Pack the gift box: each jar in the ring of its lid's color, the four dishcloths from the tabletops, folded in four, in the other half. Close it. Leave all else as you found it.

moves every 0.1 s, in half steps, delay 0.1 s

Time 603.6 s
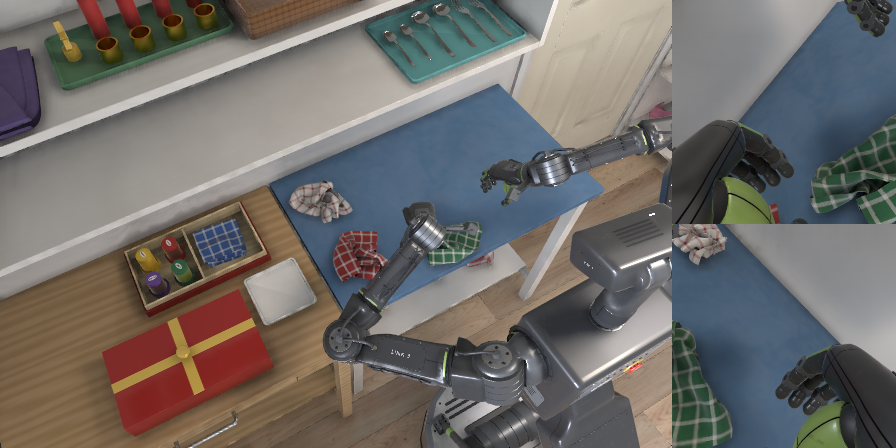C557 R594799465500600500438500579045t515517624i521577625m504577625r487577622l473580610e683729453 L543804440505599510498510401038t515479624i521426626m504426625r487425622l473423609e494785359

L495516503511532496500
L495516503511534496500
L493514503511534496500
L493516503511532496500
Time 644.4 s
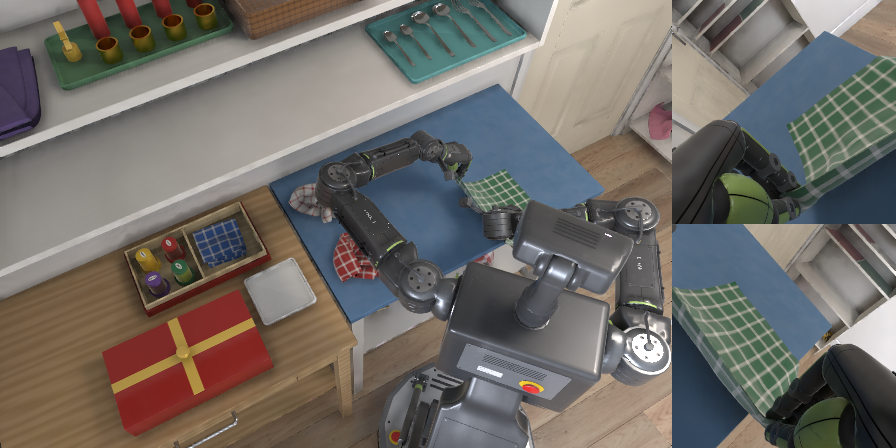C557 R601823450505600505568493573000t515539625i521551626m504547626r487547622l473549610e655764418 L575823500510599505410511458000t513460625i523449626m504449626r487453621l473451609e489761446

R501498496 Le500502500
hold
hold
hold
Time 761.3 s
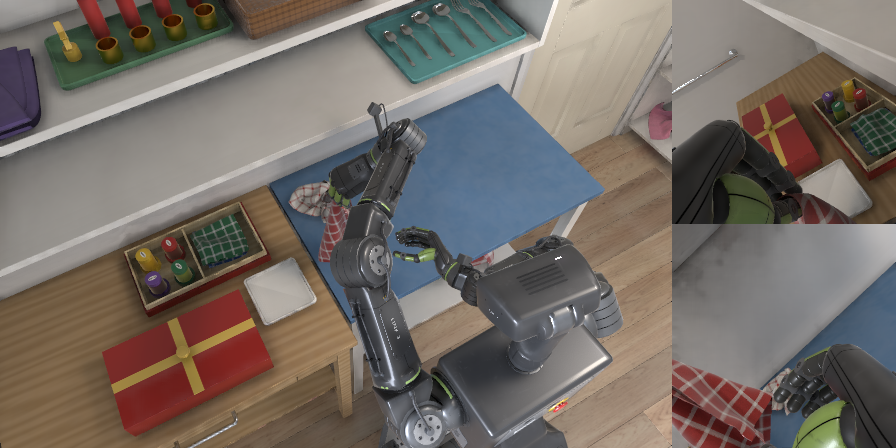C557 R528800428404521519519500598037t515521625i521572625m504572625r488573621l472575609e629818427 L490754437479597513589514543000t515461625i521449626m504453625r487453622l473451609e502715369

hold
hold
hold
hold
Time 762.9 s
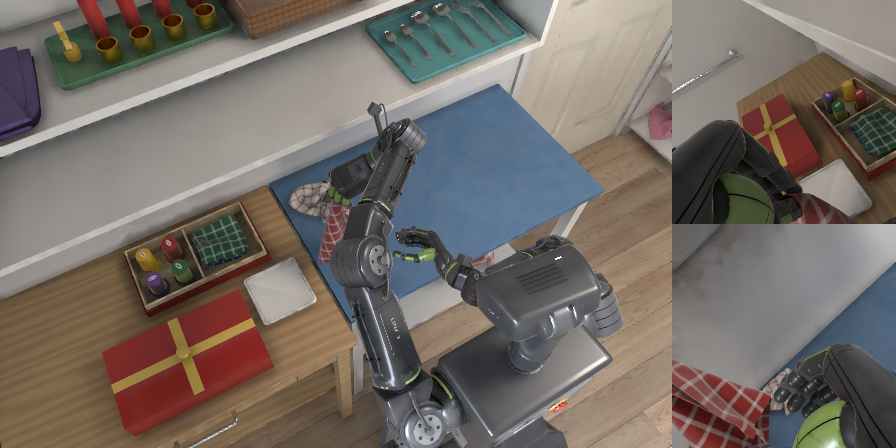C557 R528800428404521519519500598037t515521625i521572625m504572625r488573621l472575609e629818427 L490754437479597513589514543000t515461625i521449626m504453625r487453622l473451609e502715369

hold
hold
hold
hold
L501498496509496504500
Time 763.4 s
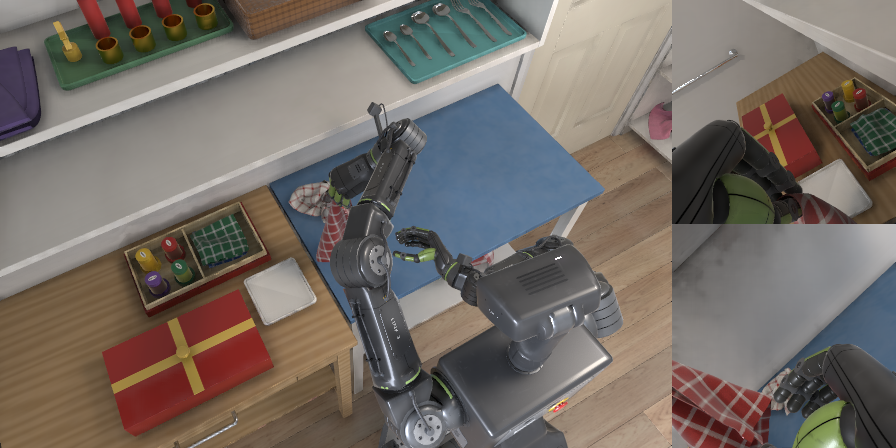C557 R528800428404521519519500598037t515521625i521572625m504572625r488573621l472575609e629818427 L490754437479597513589514543000t515461625i521449626m504453625r487453622l473451609e502715369

L501498494517492508500
L501498494520490511500
L501498494522490513500
L501500494524488514500
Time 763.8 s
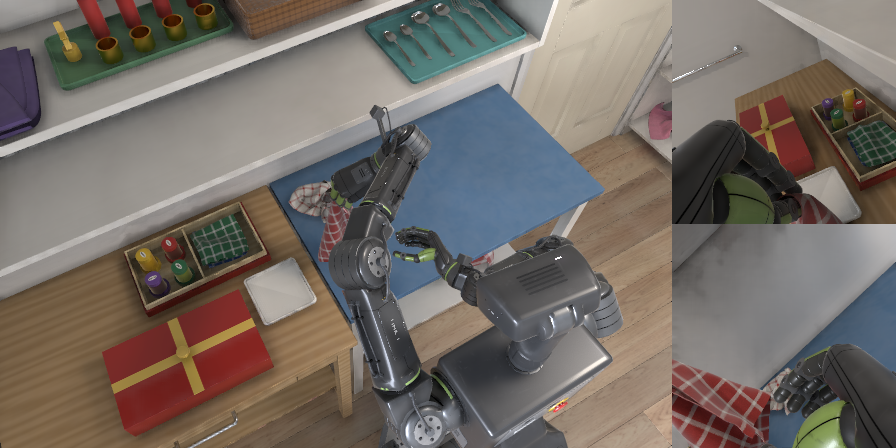C557 R528800428404521519519500598037t515521625i521572625m504572625r488573621l472575609e629818427 L491754437472593523586514549000t515461625i521449626m504453625r487453622l473451609e501714368

L501500494524488514500
L503500495524490514500
L503500495524490514500e510490494
L501500494524488512500
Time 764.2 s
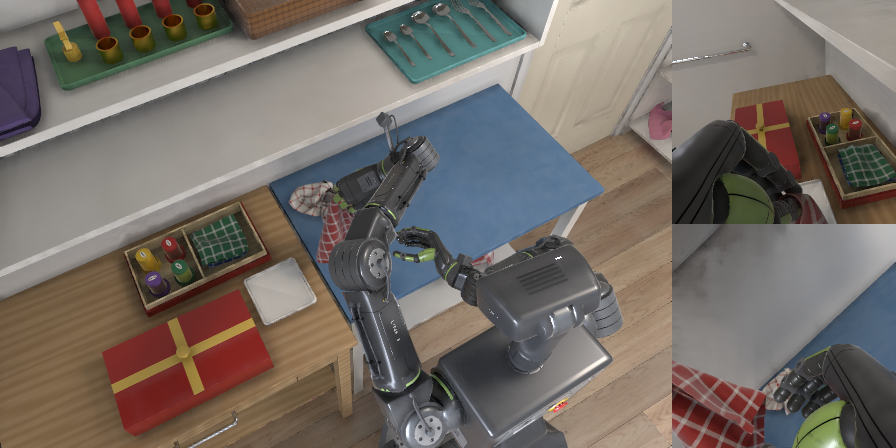C557 R527800428404521519519500598037t515521625i521572625m504572625r488573621l472575609e629818427 L491754437460584535580514558000t515461625i521448626m504453625r487453622l473451609e501713366

L503500495522488511500
L501500496518492510500
L501500496513494507500
hold
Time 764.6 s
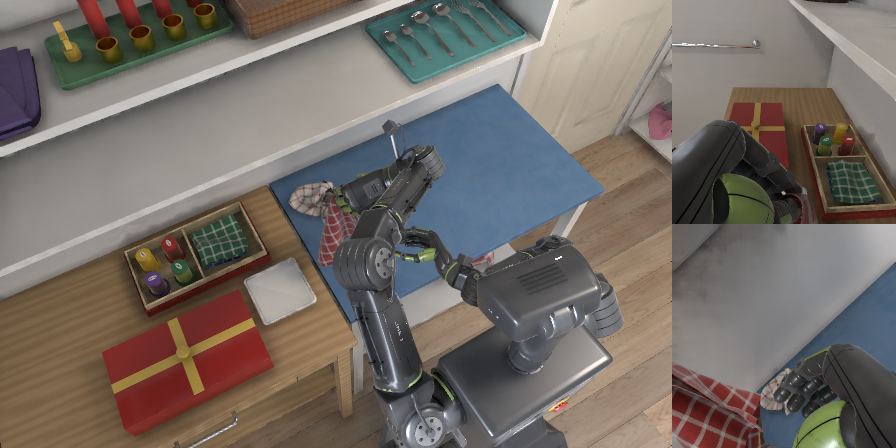C557 R528800428404521519519500598037t515521625i521572625m504572625r488573621l472575609e629817427 L491754437450575544574511566000t515461625i521448626m504453625r487453622l473451609e503712366

hold
L500498498500500500500
hold
hold
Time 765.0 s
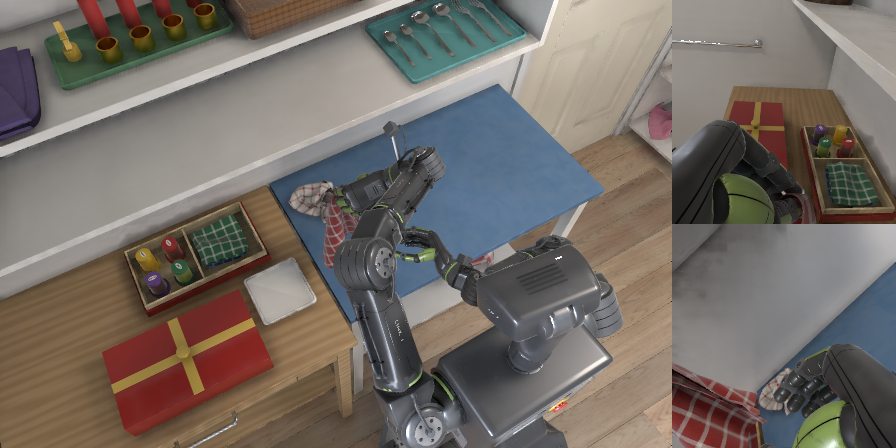C557 R528800428404521519519500598037t515521625i521572625m504572625r488573621l472575609e629817427 L491754437449574544574510567000t515461625i521448626m504453625r487453622l473451609e503712366

L499498496
hold
hold
hold
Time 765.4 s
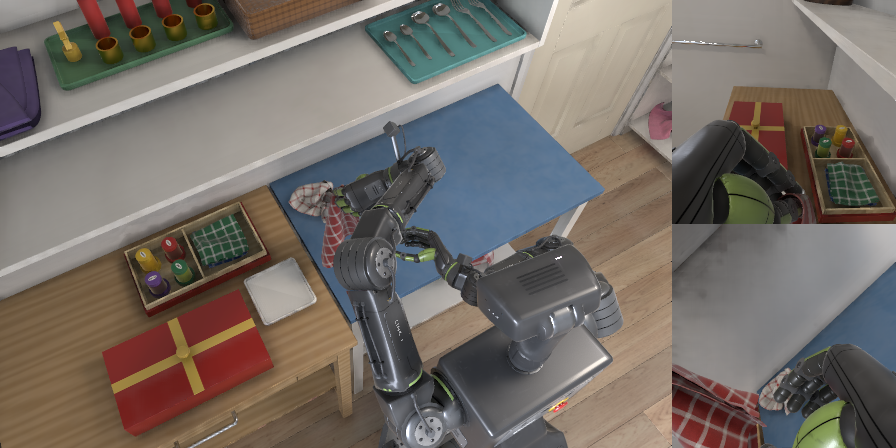C557 R528800428404521519519500598037t515521625i521572625m504572625r488573621l472575609e629817427 L491754437449574544574511567000t515461625i521448626m504453625r487453622l473451609e503712366

hold
L500498498502500500500
hold
hold
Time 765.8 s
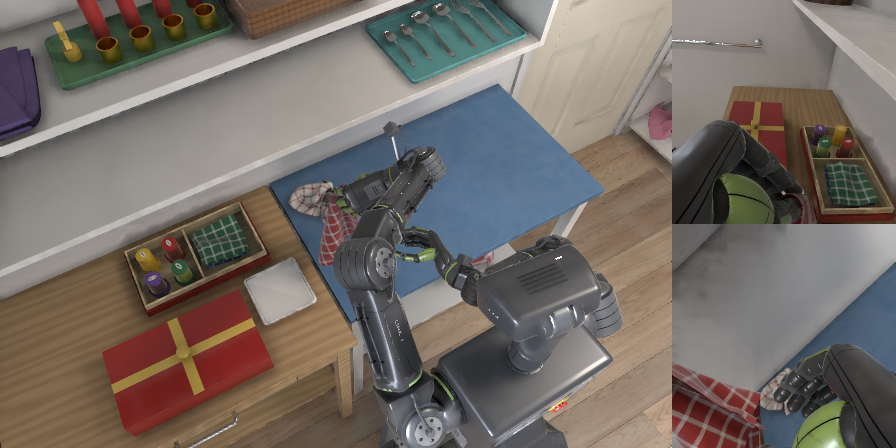C557 R528800428404521519519500598037t515521625i521572625m504572625r488573621l472575609e629817427 L491754437449573545574510567000t515461625i521448626m504453625r487453622l473451609e503712366

hold
hold
hold
hold
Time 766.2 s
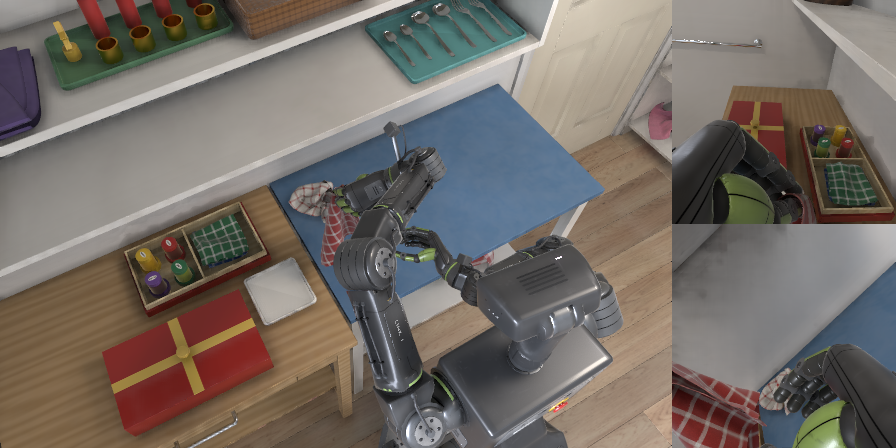C557 R528800428404521519519500598037t515521625i521572625m504572625r488573621l472575609e629817427 L491754437449573545574510567000t515461625i521448626m504453625r487453622l473451609e503712366

hold
hold
hold
hold
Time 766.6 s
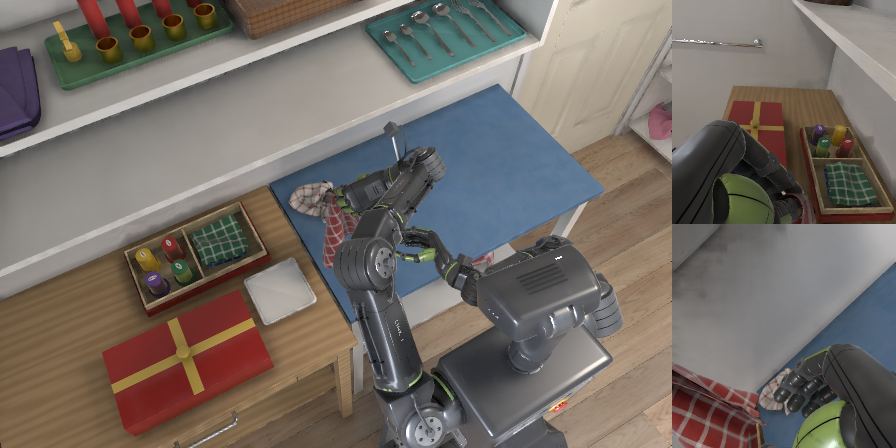C557 R528800428404521519519500598037t515521625i521572625m504572625r488573621l472575609e629817427 L491754437449573545574510567000t515461625i521448626m504453625r487453622l473451609e503712366

hold
hold
hold
hold
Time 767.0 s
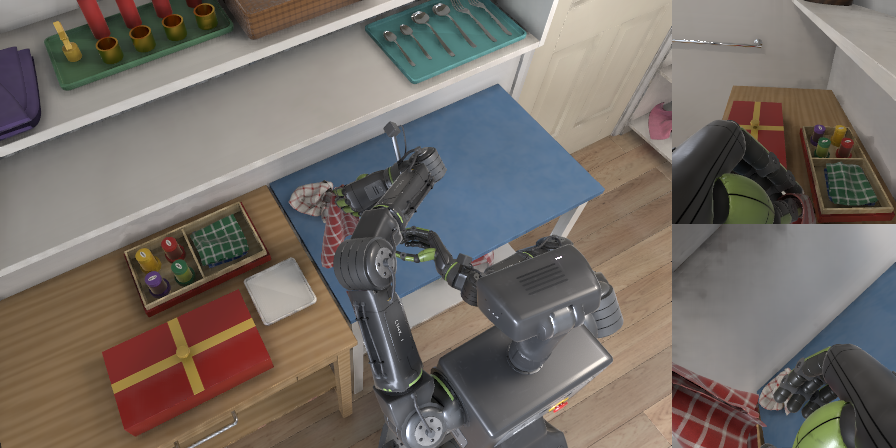C557 R528800428404521519519500598037t515521625i521572625m504572625r488573621l472575609e629817427 L491754437449573545574510567000t515461625i521448626m504453625r487453622l473451609e503712366

hold
hold
hold
hold
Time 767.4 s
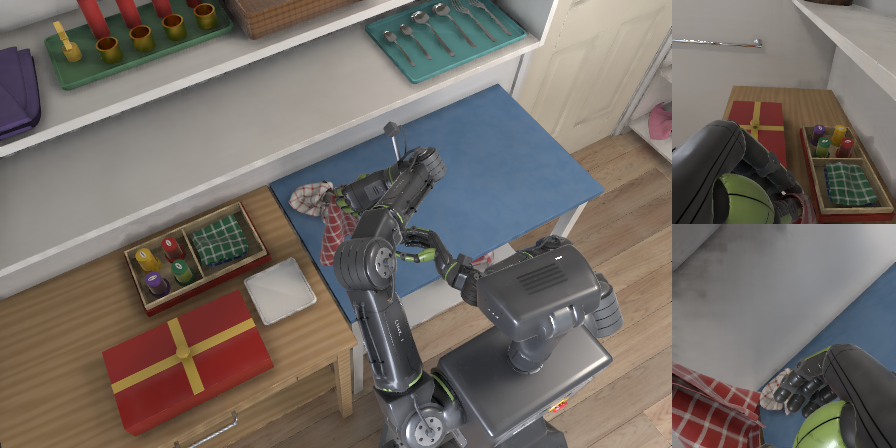C557 R528800428404521519519500598037t515521625i521572625m504572625r488573621l472575609e629817427 L491754437449573545574510567000t515461625i521448626m504453625r487453622l473451609e503712366

hold
hold
R491502502501508502500t500506499i500495500m500495500r500495500l500495500
R482508508503518507500
R475510511504522509500t500505500m500496500e453536471
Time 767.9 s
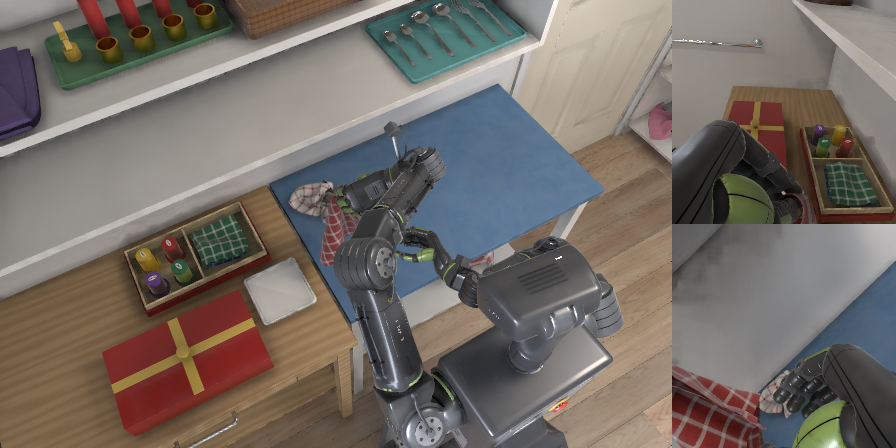C557 R526800429405519523523500597032t515523624i521570625m504570625r488570621l472572609e628818427 L491754437449573545574510567000t515461625i521448626m504453625r487453622l473451609e503712366

R475510511504524509500t501505500i500499500m500501500e453540462
R475510511502524509500t500499500m500501500e451536462 L499496496
R475510511502524509500t500499500m500499500e452534458
R475508511503516505500m500499500e462528460
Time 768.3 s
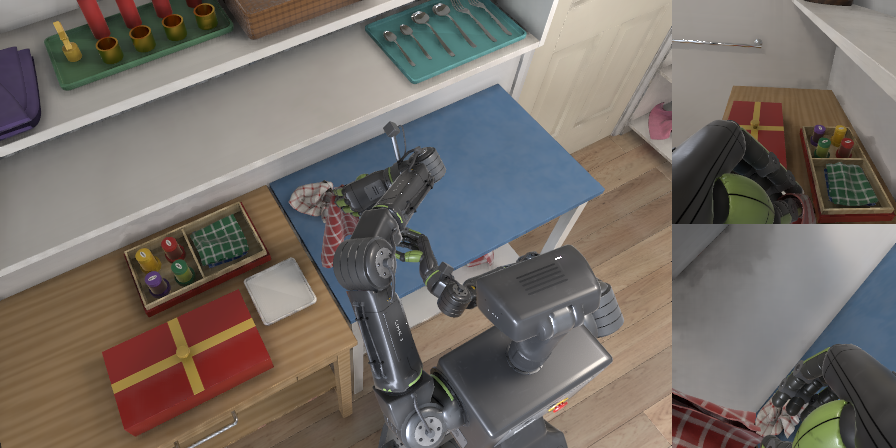C557 R521803432409512539540500592026t515527624i521568625m504569625r488568621l472570609e618826420 L491754437449573545574510567000t515461625i521448626m504453625r487453622l473451609e503712366

R475506513501510502500
R475504513i500499500
R474502515
R473500512
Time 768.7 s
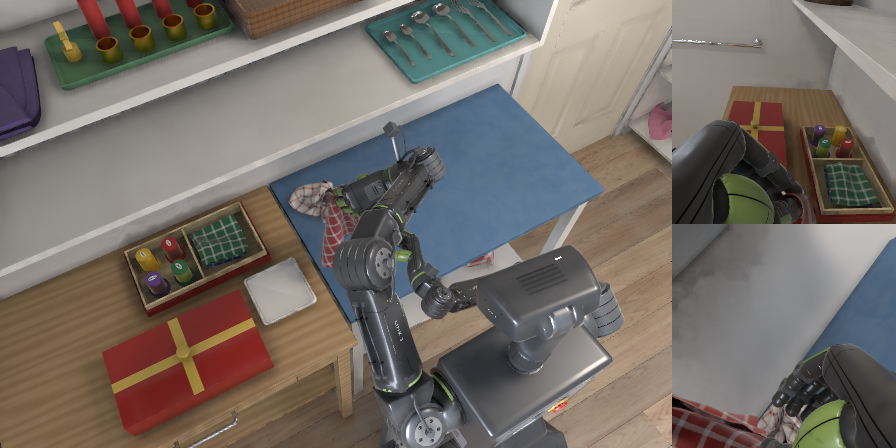C557 R515804435411510545546500589027t515526624i521567625m504568625r488568621l472570609e611830414 L491754437449573545574510567000t515461625i521448626m504453625r487453622l473451609e503711366

R473500510
R477500509
R482500508
R491500504
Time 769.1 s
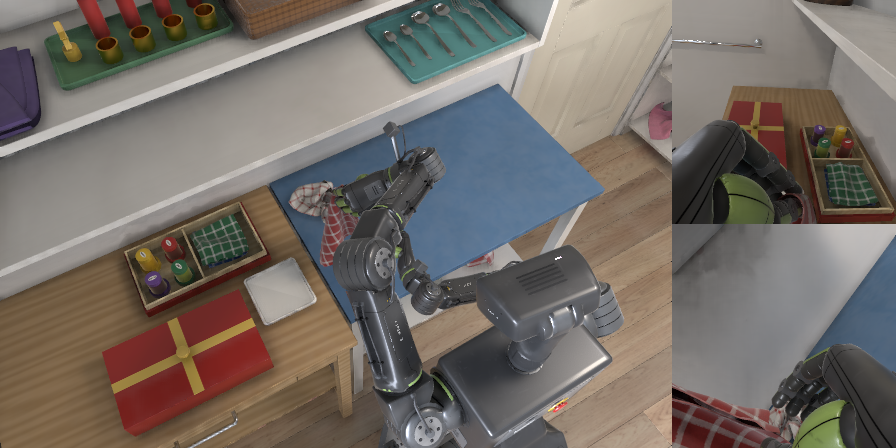C557 R510805438411510545546500589027t515526624i521567625m504568625r488568621l472570609e607829414 L490754437449573545574510567000t515461625i521448626m504453625r487453622l473451609e503711366

L500498498
hold
hold
hold
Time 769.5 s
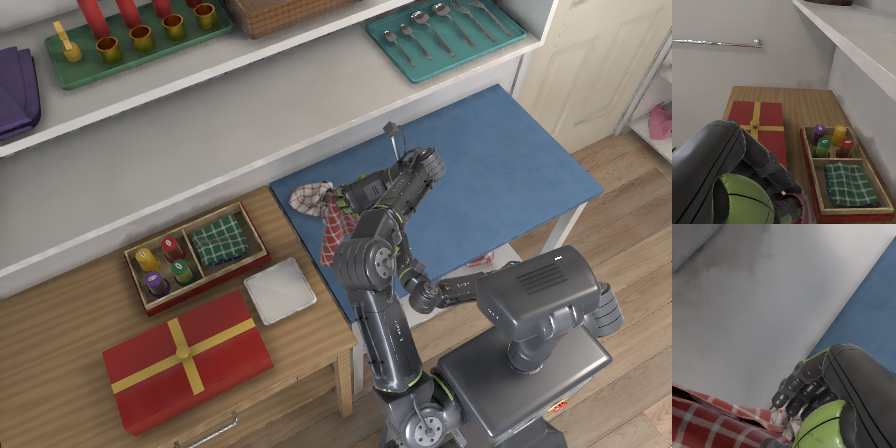C557 R509805439411510545545500589027t515526624i521567625m504568625r488568621l472570609e606829414 L490754437449573545574510567000t515461625i521448626m504453625r487453622l473451609e503711366

hold
hold
hold
hold
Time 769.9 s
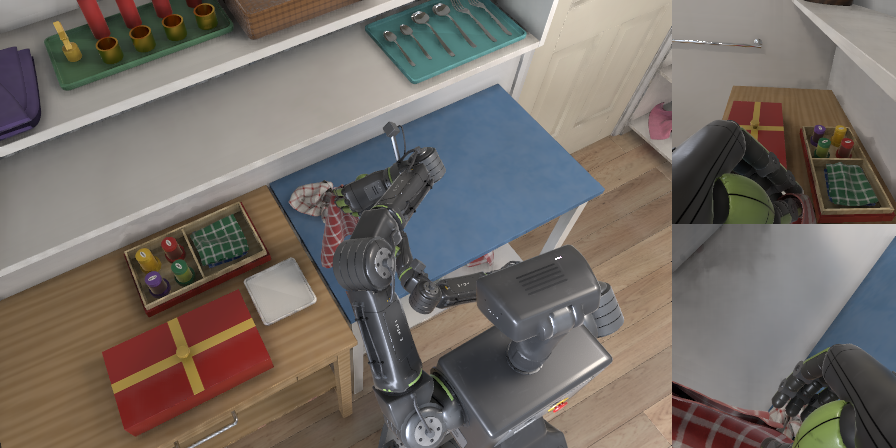C557 R509805439411510545545500589027t515526624i521567625m504568625r488568621l472570609e606829414 L490754437449573545574510567000t515461625i521448626m504453625r487453622l473451609e503711366

hold
R496500501
R493502503
R491502502
R493502503
R496500501
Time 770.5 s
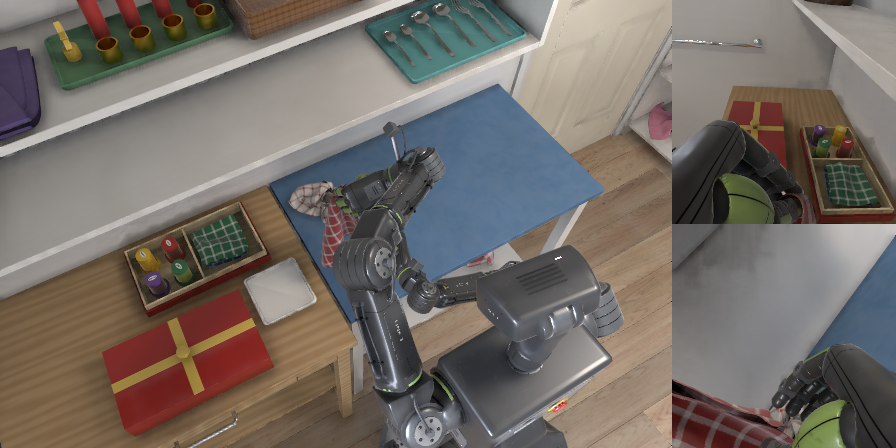C557 R508805439411510545545500589027t515526624i521567625m504568625r488568621l472570609e605829414 L490754437449573545574510567000t515461625i521448626m504453625r487453622l473451609e503711366

hold
hold
hold
Rt500505500i500496500m500495500r500495500l500495500
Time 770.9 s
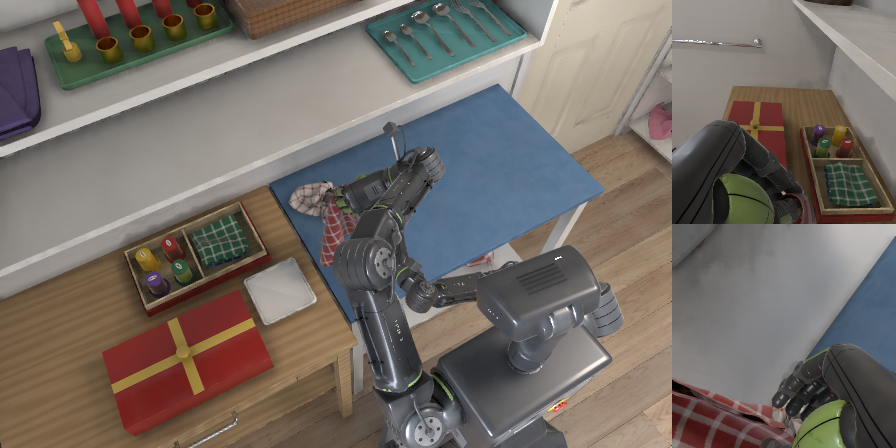C557 R507806440411510545545500589027t515526624i521567625m504568625r488568621l472570609e605829414 L490754437449573545574510567000t515461625i521448626m504453625r487453622l473451609e503711366

hold
Rt500505500i500495500m500495500r500495500l500495500
Rt500504500i500495500m500495500r500495500l500494500
Rt500504500i500495500m500495500r500495500l500494500
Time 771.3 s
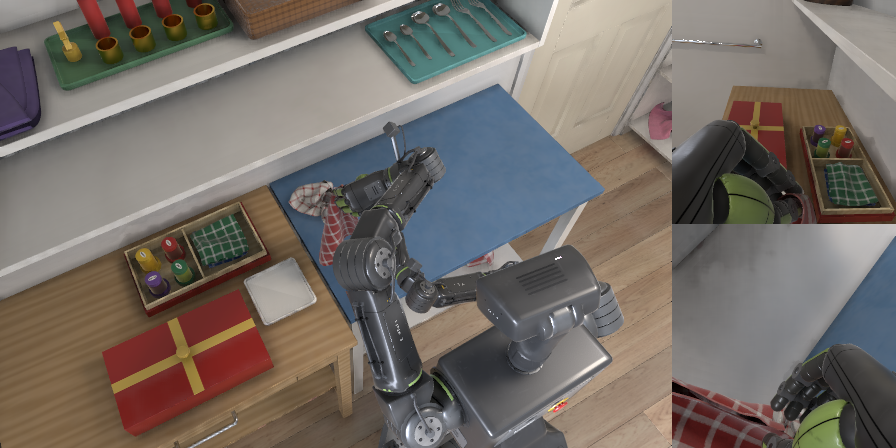C557 R507806440411510545545500589018t515530624i521563625m504563625r488563621l472565609e605829414 L490754437449573545574510567000t515461625i521448626m504453625r487453622l473451609e503711366

Rt500504500i500495500m500495500r500495500l501494500
Rt500504500i500495500m500495500r500495500l501494500
Rt500504500i500495500m500495500r500495500l500494500
Rt500505500i500495500m500495500r500495500l500495500
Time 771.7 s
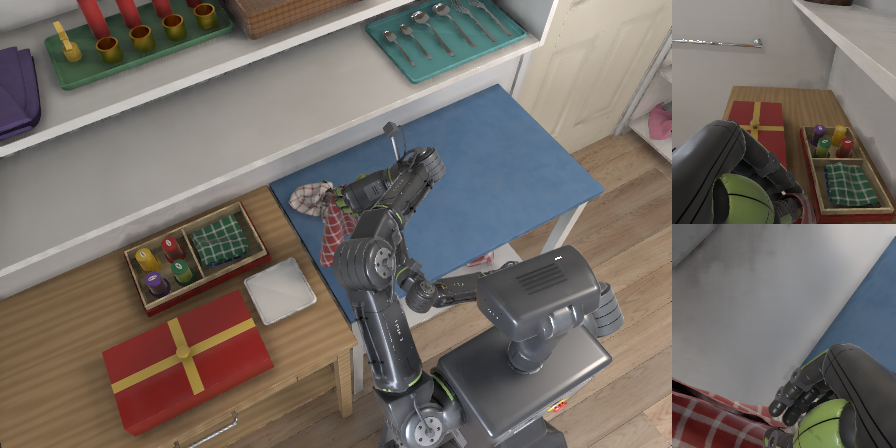C557 R507806440411510545545500589007t515535624i521557625m504557625r488557622l473558609e605829414 L490754437449573545574510567000t515461625i521448626m504453625r487453622l473451609e503711366

Rt500505500i500495500m500495500r500495500l500494500
Rt500505500i500494500m500495500r500495500l500495500
Rt500505500i500494499m500495500r500495500
Rt500506500m500495500r500496500
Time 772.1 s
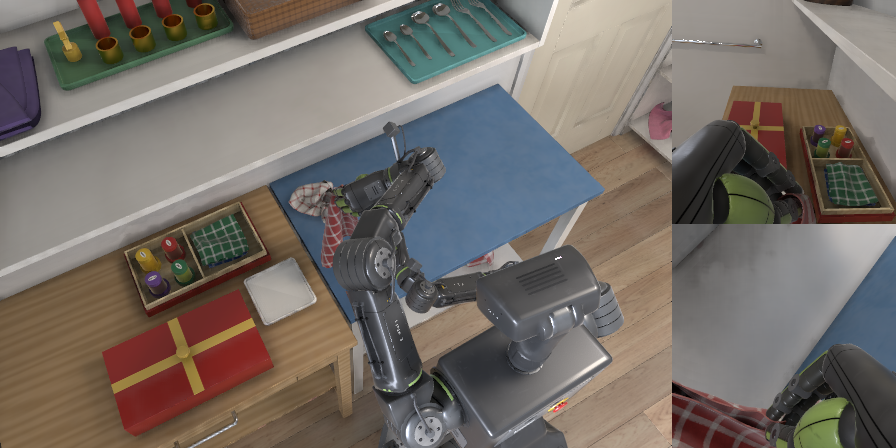C557 R507806440411510545545500589000t515539625i521552626m504551626r487551622l472551610e605829414 L490754437449573545574510567000t515461625i521448626m504453625r487453622l473451609e503711366

Rt500508499
Rt500507498i499495499m500498499
Rt501510497i499493498m501497498
hold
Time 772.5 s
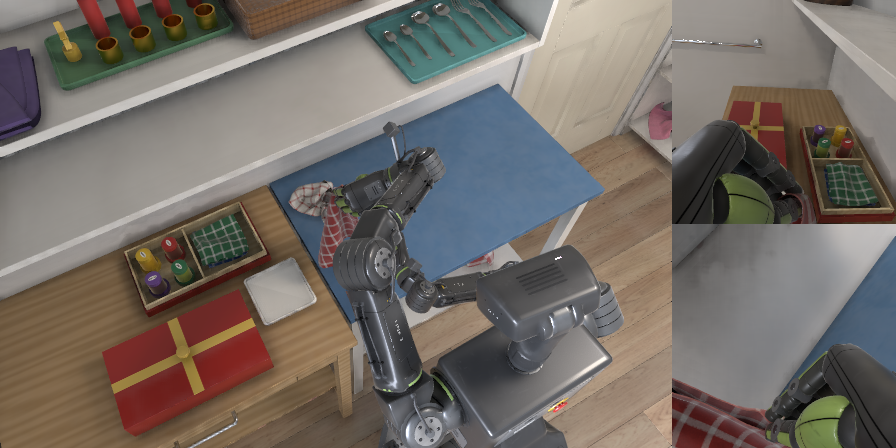C557 R507806440411510545545500589000t515540626i522551626m504549627r487547622l472549609e605829414 L490754437449573545574510567000t515461625i521448626m504453625r487453622l473451609e503711366

hold
Rm500497498
hold
hold
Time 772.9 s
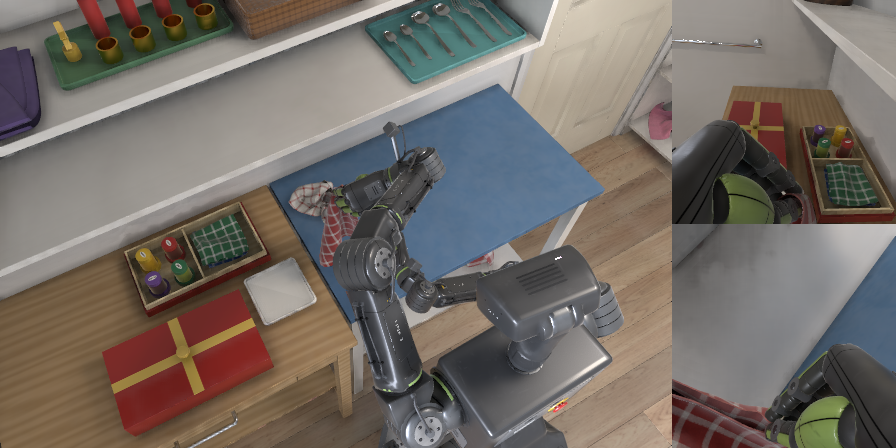C557 R507806440411510545545500589000t515540626i522551626m504549626r487547622l472549609e605829414 L490754437449573545574510567000t515461625i521448626m504453625r487453622l473451609e503711366

hold
hold
hold
hold
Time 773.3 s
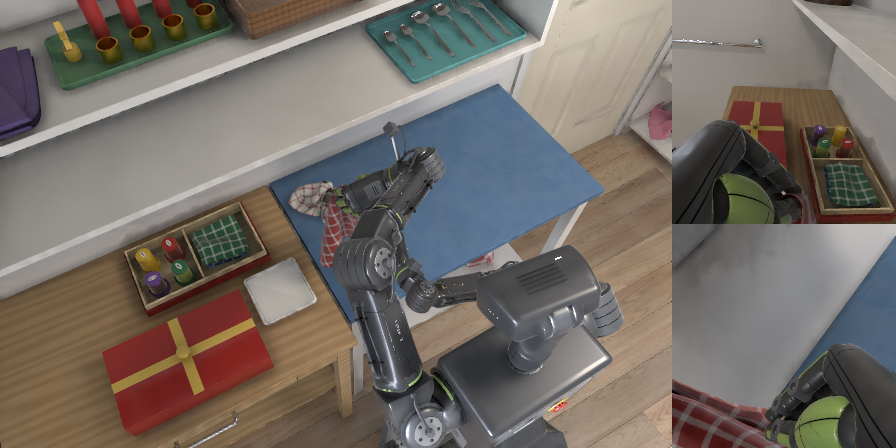C557 R507806440411510545545500589000t515540626i522551626m504548626r487547622l472549609e605829414 L490754437449573545574510567000t515461625i521448626m504453625r487453622l473451609e503711366

hold
hold
hold
hold
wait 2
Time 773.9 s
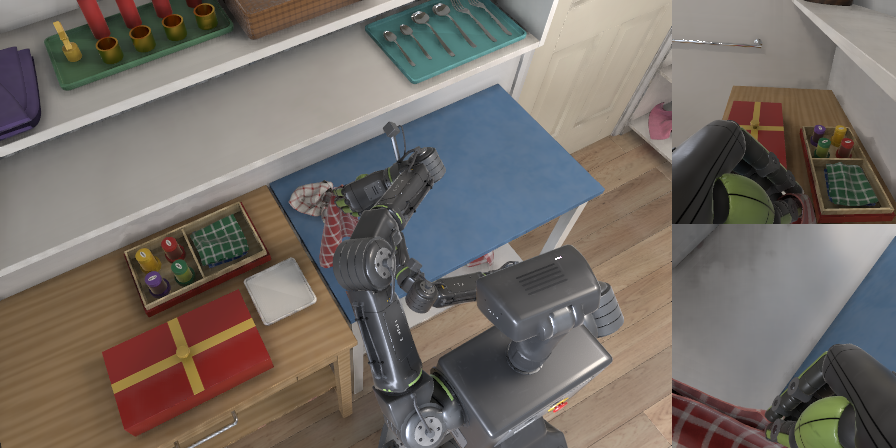C557 R507806440411510545545500589000t515540626i522551626m504548626r487547622l472549609e605829414 L490754437449573545574510567000t515461625i521448626m504453625r487453622l473451609e503711366

hold
R505498505
R509496512e511494513
R513496515e513492513
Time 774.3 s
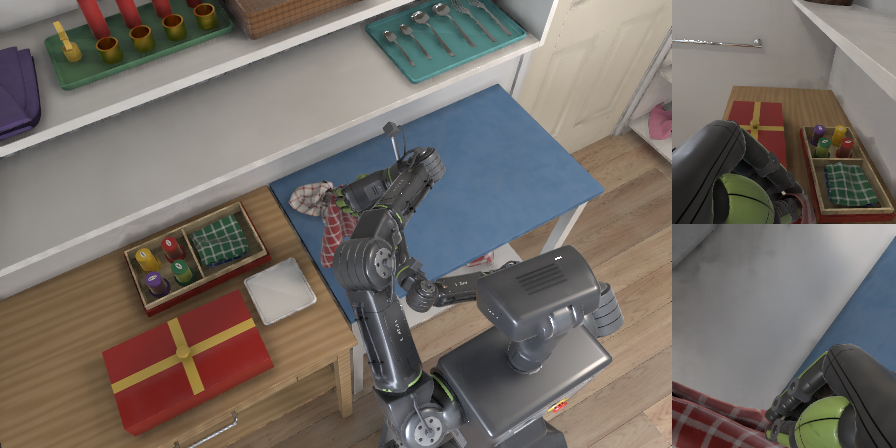C557 R508806440411510545545500589000t515540626i522551626m504548626r487547622l472549609e606829414 L490754437449573545574510567000t515461625i521448626m504453625r487453622l473451609e503711366

R513496513e514494511
R511496513
R511496515
R511496515
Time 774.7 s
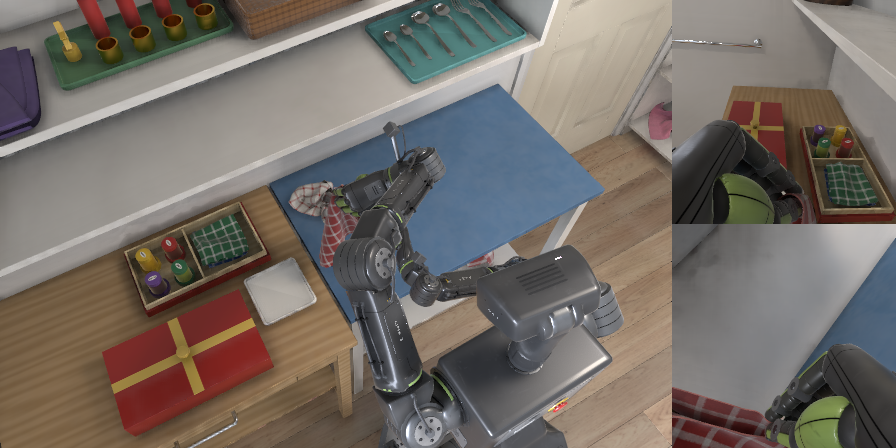C557 R510805444411510545546500589000t515540626i522551626m504548626r487547622l472549609e609827417 L490754437449573545574510567000t515461625i521448626m504453625r487453622l473451609e503712366

R511496513
R509496512
R510496511
R507496506
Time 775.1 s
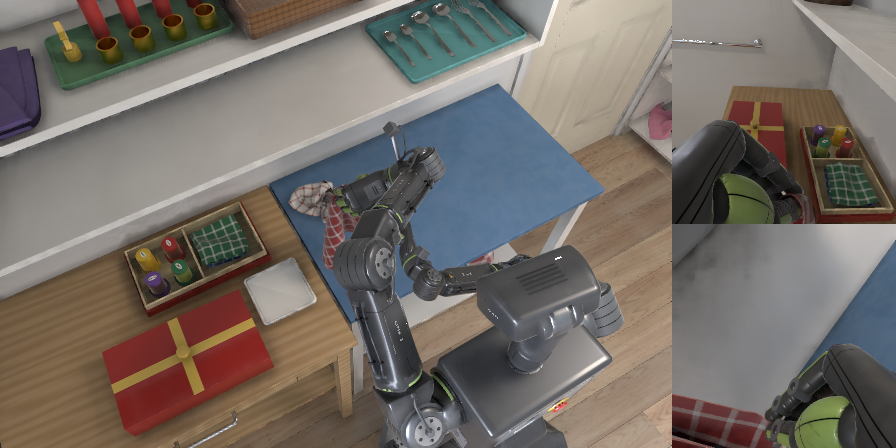C557 R512805448411510545546500589000t515540626i522551626m504548626r487547622l472549609e611827418 L491754437449573545574510567000t515461625i521448626m504453625r487453622l473451609e503711366

hold
hold
hold
hold
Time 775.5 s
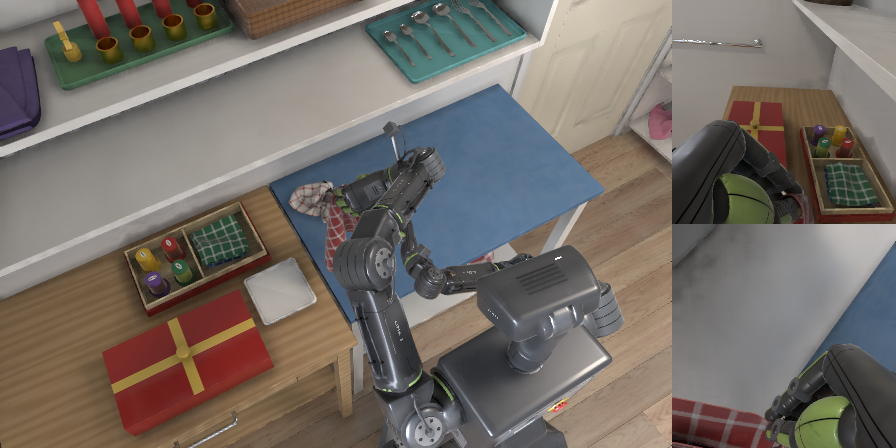C557 R513805448411510545545500589000t515540626i522551626m504548626r487547622l472549609e612827418 L490754437449573545574510567000t515461625i521448626m504453625r487453622l473451609e503711366

hold
hold
hold
hold
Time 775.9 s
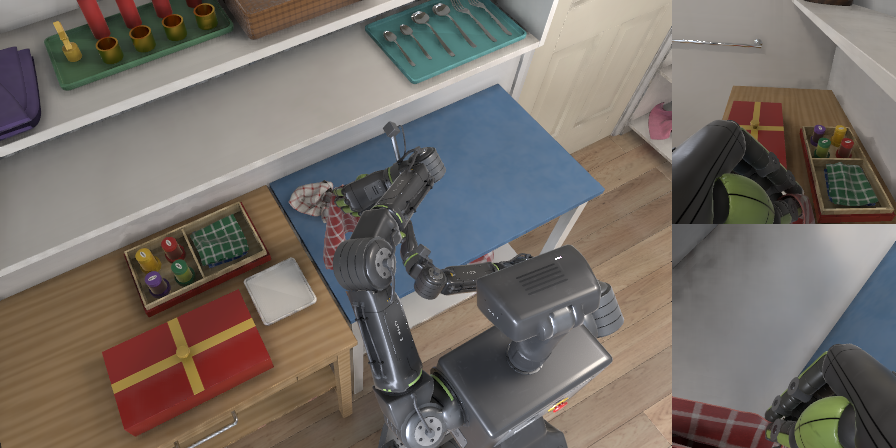C557 R513805448411510545546500589000t515540626i522551626m504548626r487547622l472549609e612827418 L490754437449573545574510567000t515461625i521448626m504453625r487453622l473451609e503711366

hold
hold
hold
hold
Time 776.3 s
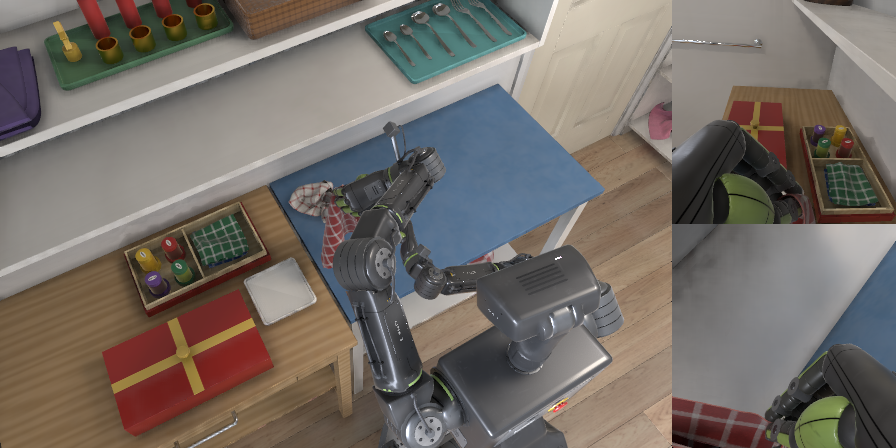C557 R513805448411510545545500589000t515540626i522551626m504548626r487547622l472549609e612827418 L490754437449573545574510567000t515461625i521448626m504453625r487453622l473451609e503712366

hold
hold
hold
hold
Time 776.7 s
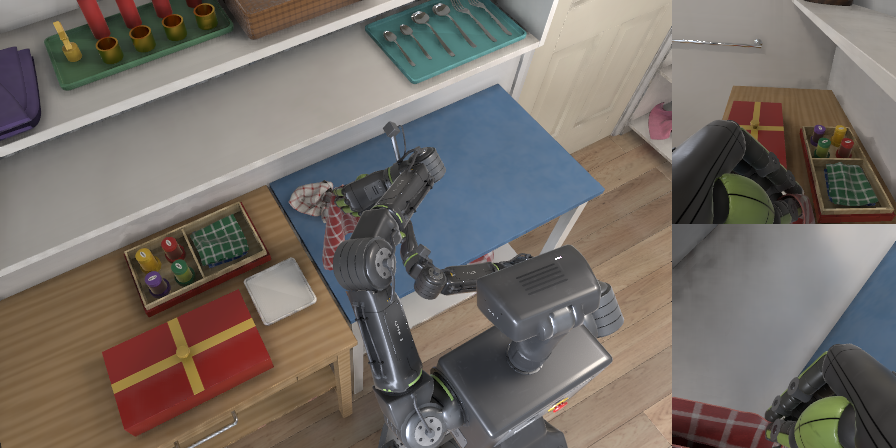C557 R513805448411510545545500589000t515540626i522551626m504548626r487547622l472549609e612827418 L490754437449573545574510567000t515461625i521448626m504453625r487453622l473451609e503711366

hold
hold
hold
hold
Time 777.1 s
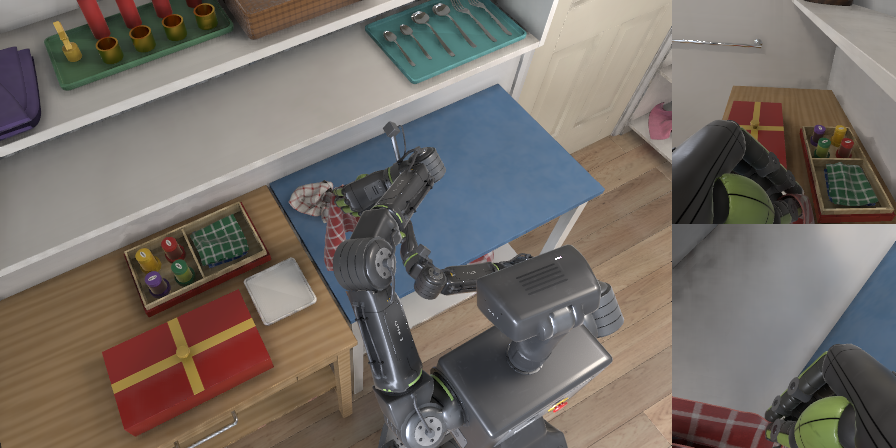C557 R513805448411510545545500589000t515540626i522551626m504548626r487547622l472549609e612827418 L490754437449573545574510567000t515461625i521448626m504453625r487453622l473451609e503711366

hold
hold
hold
hold
hold
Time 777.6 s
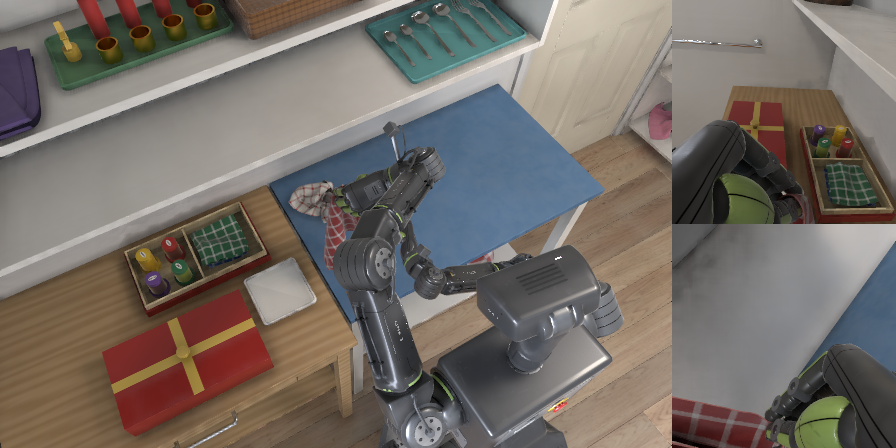C557 R513805448411510545545500589000t515540626i522551626m504548626r487547622l472549609e612827418 L490754437449573545574510567000t515461625i521448626m504453625r487453622l473451609e503711366

hold
hold
hold
hold
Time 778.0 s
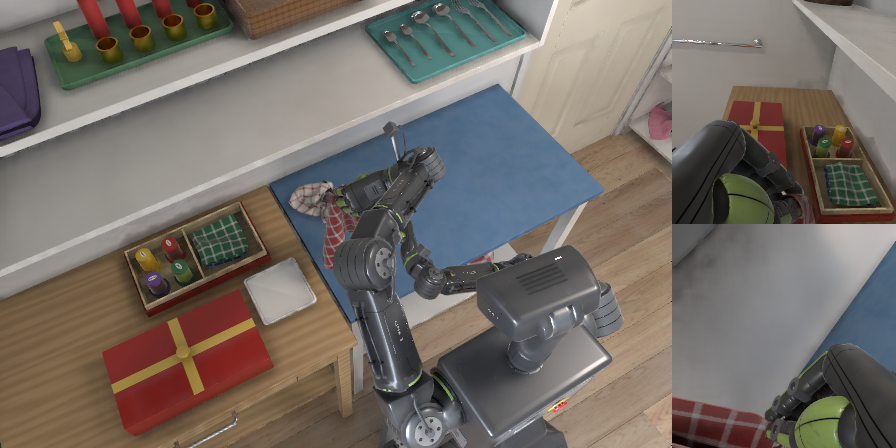C557 R513805448411510545545500589000t515540626i522551626m504548626r487547622l472549609e612827418 L490754437449573545574510567000t515461625i521448626m504453625r487453622l473451609e503711366

hold
hold
hold
hold
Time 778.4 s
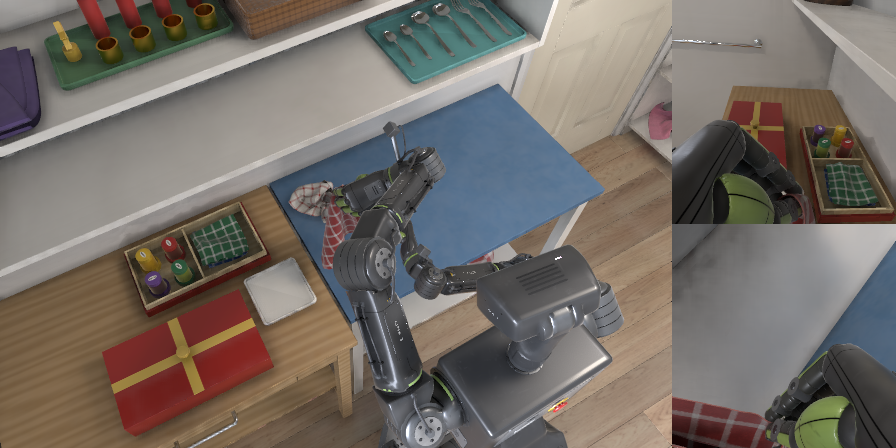C557 R513805448411510545546500589000t515540626i522551626m504548626r487547622l472549609e612827418 L490754437449573545574510567000t515461625i521448626m504453625r487453622l473451609e503711366

hold
hold
hold
hold
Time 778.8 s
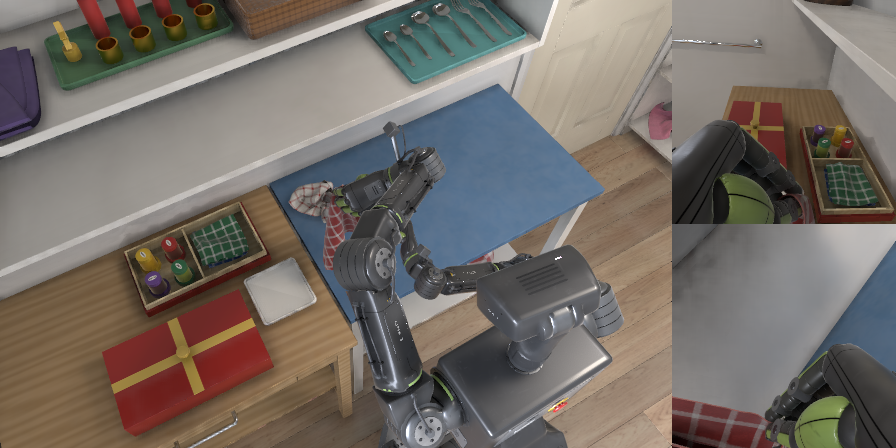C557 R513805448411510545545500589000t515540626i522551626m504548626r487547622l472549609e612827418 L490754437449573545574510567000t515461625i521448626m504453625r487453622l473451609e503711366

hold
hold
hold
R497496503499492498500
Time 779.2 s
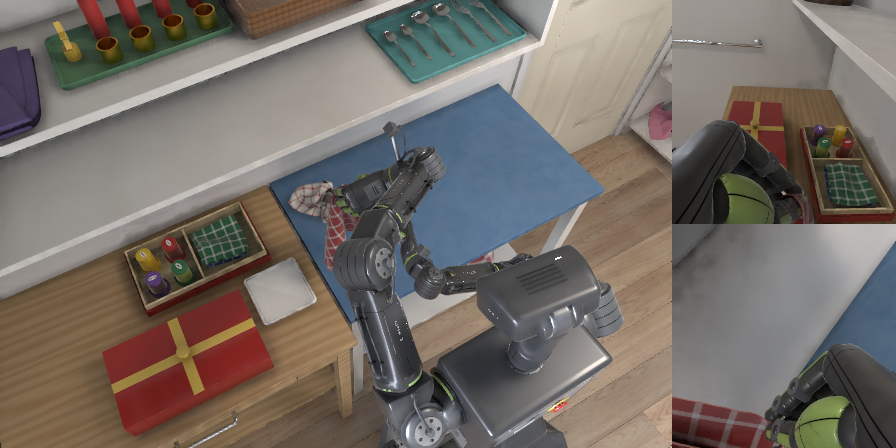C557 R513805448411510545545500589000t515540626i522551626m504548626r487547622l472549609e612827418 L490754437449573545574510567000t515461625i521448626m504453625r487453622l473451609e503711366

R492496508497482495500t500507497i499496498m500500499r500502500l500502500
R491494512497478493500t500499498i499503500m500507500r500508500l499508501e526476529
R489494512498478491500t500492499i499511500m500512500r500514500l500514500e524472530
R486494507498480491500t500490500i499511500m500513500e518474527
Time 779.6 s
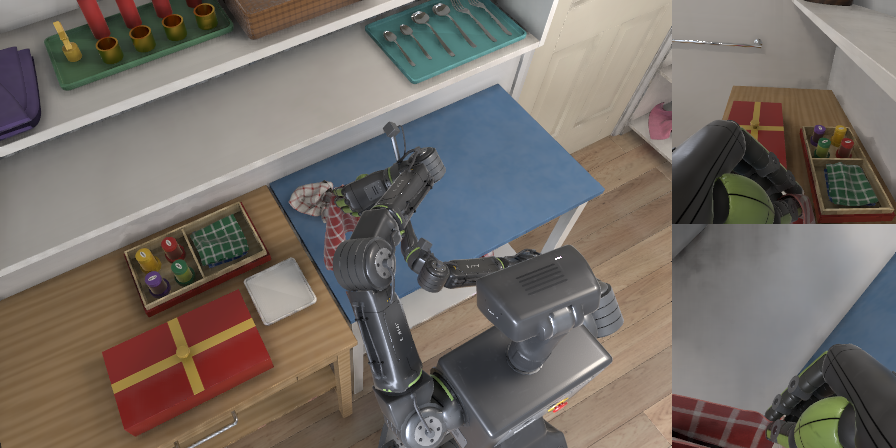C557 R511805450408514536536500593000t515540625i522552626m504550625r487549622l472551610e616824422 L490754437449573545574510567000t515461625i521448626m504453625r487453622l473451609e503712366

R485494505498480491500t500491500i500510500m500510500r500509500l501509499
R483494504498480489500t500496500i500504500m500504500
R485492505500482490500
R485494505500482492500r500501500
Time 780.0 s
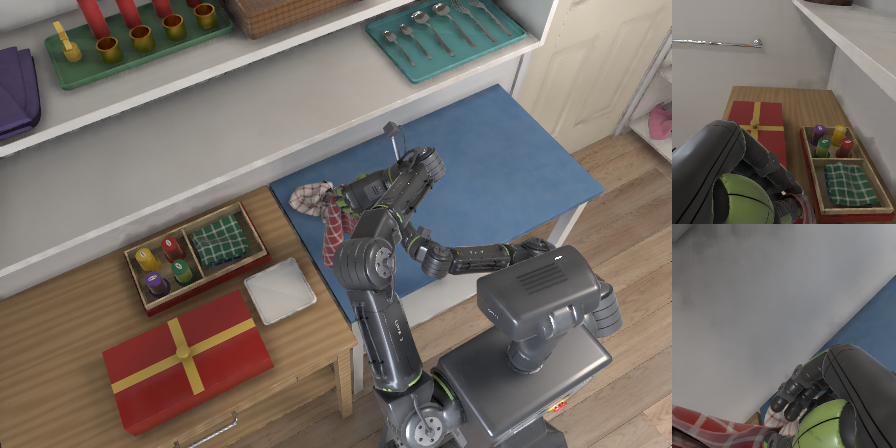C557 R508804451404521521522500598017t515531624i521563626m504563625r487562622l472564609e619818427 L491754437449573545574510567000t515461625i521448626m504453625r487453622l473451609e503711366

R485494503497484493500
R491494502499490496500
hold
hold
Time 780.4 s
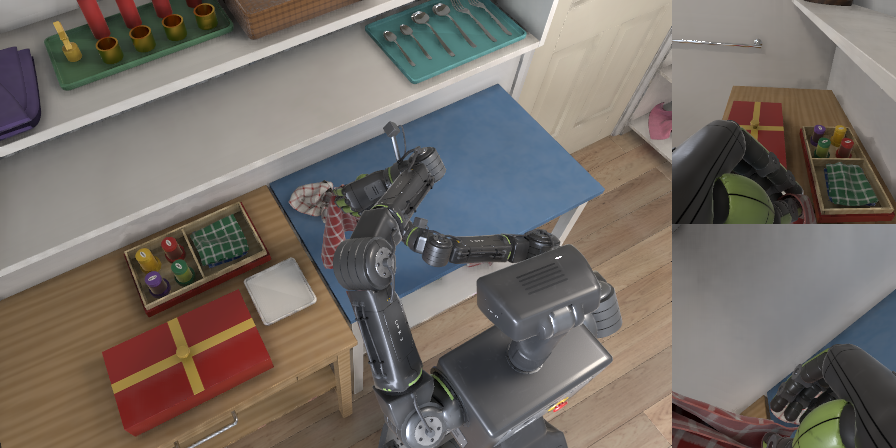C557 R505804452404525511511500599017t515531625i521563626m504563625r487563622l472565609e620815430 L491754437449573545574510567000t515461625i521448626m504453625r487453622l473451609e503711366

R499498496
hold
hold
hold
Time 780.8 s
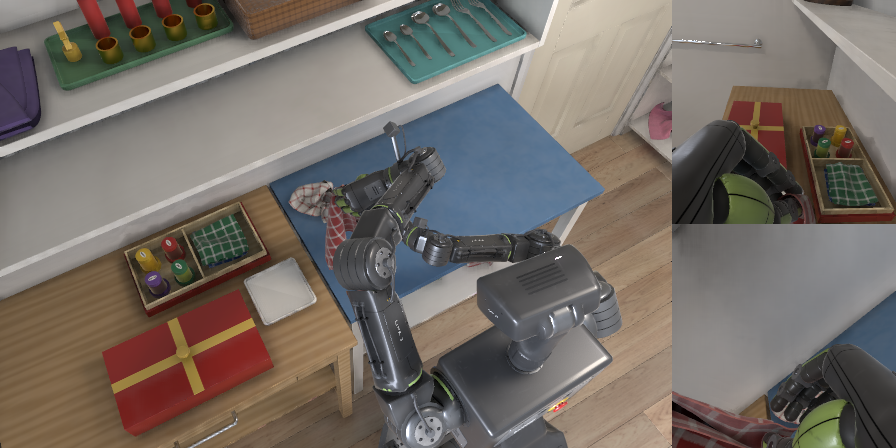C557 R505804452404526511511500599017t515531625i521563626m504563625r487563622l472565609e620814430 L491754437449573545574510567000t515461625i521448626m504453625r487453622l473451609e503711366

hold
hold
hold
hold
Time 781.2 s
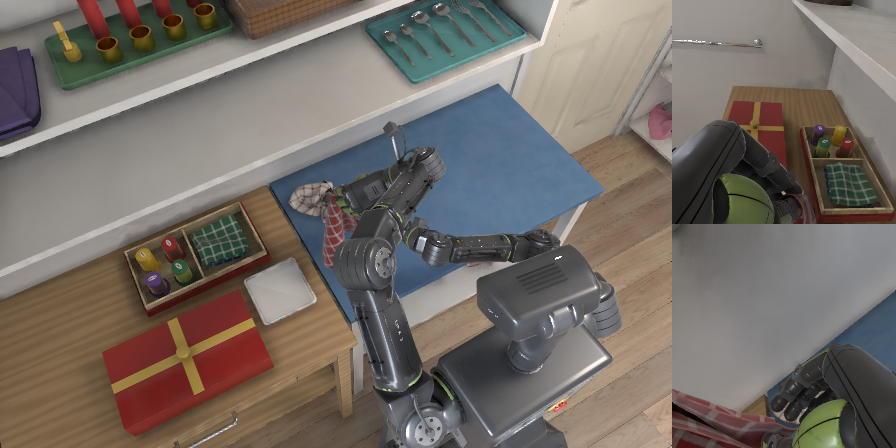C557 R505804452404526511511500599017t515531625i521563626m504563625r487563622l472565609e620815430 L491754437449573545574510567000t515461625i521448626m504453625r487453622l473451609e503711366

hold
hold
hold
hold
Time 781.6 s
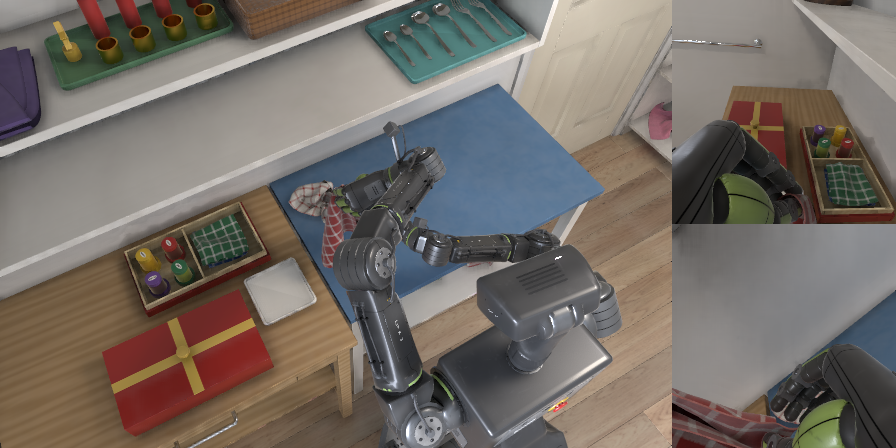C557 R505804452404526511511500599017t515531625i521563626m504563625r487563622l472565609e620815430 L491754437449573545574510567000t515461625i521448626m504453625r487453622l473451609e503711366

hold
hold
hold
hold
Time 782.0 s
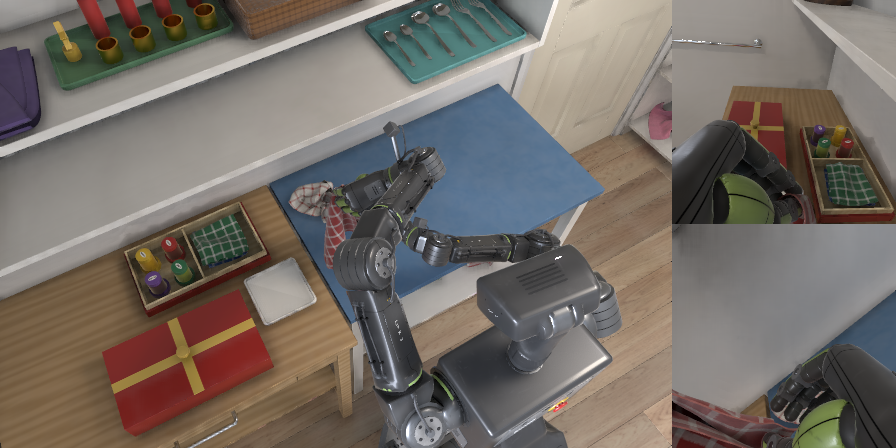C557 R505804452404526511511500599017t515531625i521563626m504563625r487563622l472565609e620815430 L491754437449573545574510567000t515461625i521448626m504453625r487453622l473451609e503711366

hold
hold
Rt500506500i500494500m500495500r500495500l500495500
hold
